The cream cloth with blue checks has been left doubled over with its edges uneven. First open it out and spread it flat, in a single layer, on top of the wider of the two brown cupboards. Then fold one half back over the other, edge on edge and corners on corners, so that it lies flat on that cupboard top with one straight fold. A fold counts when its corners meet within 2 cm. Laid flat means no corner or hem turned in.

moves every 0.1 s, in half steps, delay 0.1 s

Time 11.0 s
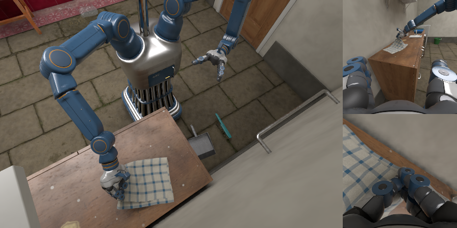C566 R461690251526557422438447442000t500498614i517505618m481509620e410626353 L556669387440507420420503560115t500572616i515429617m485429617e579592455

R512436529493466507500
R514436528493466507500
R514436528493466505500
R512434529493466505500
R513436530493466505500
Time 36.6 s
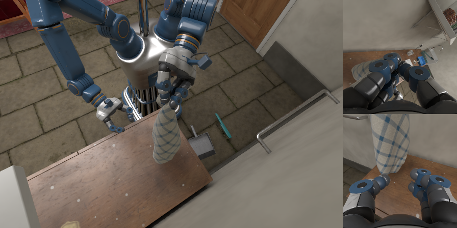C566 R464668315573541445440500420035t500470616i515528617m484528618e412582387 L504593305467541415429430494000t500504615i518492620m483492620e545585423

hold
hold
hold
hold
hold
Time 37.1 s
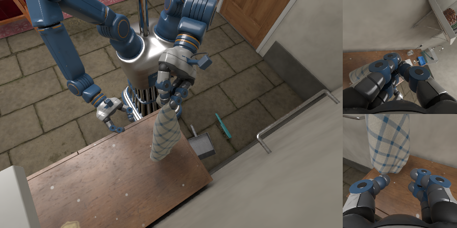C566 R464668315573541445440500420035t500470616i515528617m484528618e412582387 L504593305467541415429430494000t500504615i518492620m483492620e545585423

hold
hold
hold
hold
hold
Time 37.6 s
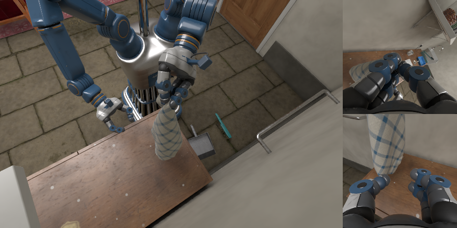C566 R464668315573541445440500420035t500470616i515528617m484528618e412582387 L504593305467541415429430494000t500504615i518492620m483492620e545585423

hold
hold
hold
hold
hold
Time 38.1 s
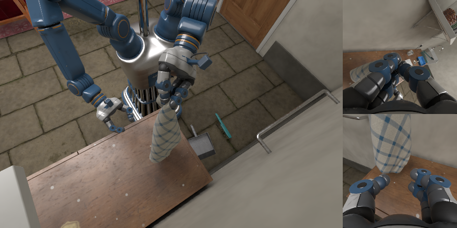C566 R464668315573541445440500420035t500470616i515528617m484528618e412582387 L504593305467541415429430494000t500504615i518492620m483492620e545585423

hold
hold
hold
hold
hold
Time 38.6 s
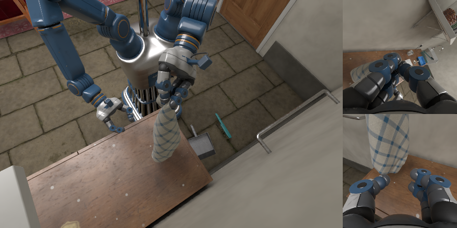C566 R464668315573541445440500420035t500470616i515528617m484528618e412582387 L504593305467541415429430494000t500504615i518492620m483492620e545585423

hold
hold
hold
hold
hold
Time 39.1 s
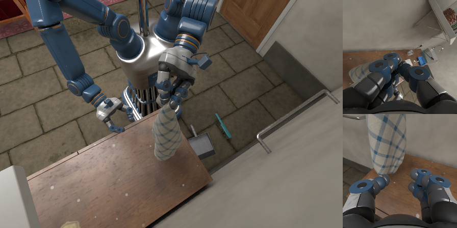C566 R464668315573541445440500420035t500470616i515528617m484528618e412582387 L504593305467541415429430494000t500504615i518492620m483492620e545585423

hold
hold
hold
hold
hold
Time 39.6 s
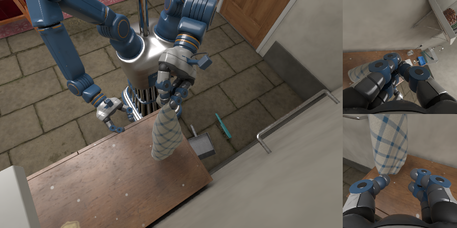C566 R464668315573541445440500420035t500470616i515528617m484528618e412582387 L504593305467541415429430494000t500504615i518492620m483492620e545585423

hold
hold
hold
hold
hold
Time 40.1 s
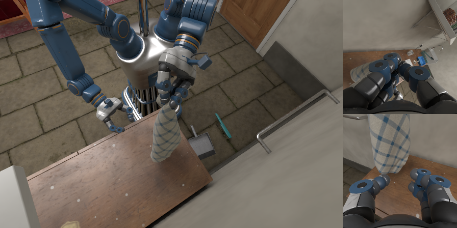C566 R464668315573541445440500420035t500470616i515528617m484528618e412582387 L504593305467541415429430494000t500504615i518492620m483492620e545585423

hold
hold
hold
hold
hold
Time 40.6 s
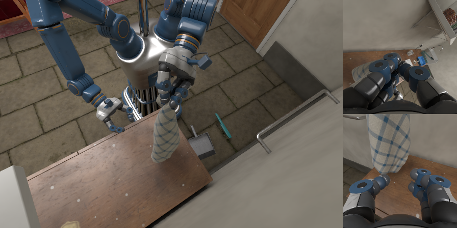C566 R464668315573541445440500420035t500470616i515528617m484528618e412582387 L504593305467541415429430494000t500504615i518492620m483492620e545585423

hold
hold
hold
hold
hold
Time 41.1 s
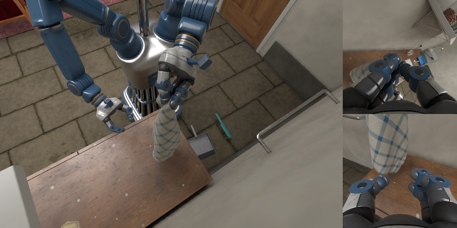C566 R464668315573541445440500420035t500470616i515528617m484528618e412582387 L504593305467541415429430494000t500504615i518492620m483492620e545585423

hold
hold
hold
hold
hold
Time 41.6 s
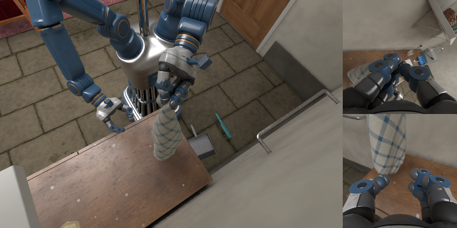C566 R464668315573541445440500420035t500470616i515528617m484528618e412582387 L504593305467541415429430494000t500504615i518492620m483492620e545585423

hold
hold
hold
hold
hold
